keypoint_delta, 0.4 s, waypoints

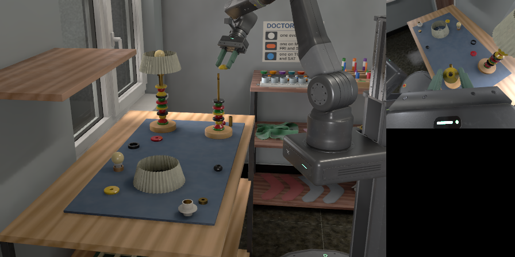R 110 409 1843, -43 70 -56, -79 0 61, 39. Base. Camera 699, -1 34 94, 100 2 0

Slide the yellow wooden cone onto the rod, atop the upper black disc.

R479506474495500503503500497 B500500500
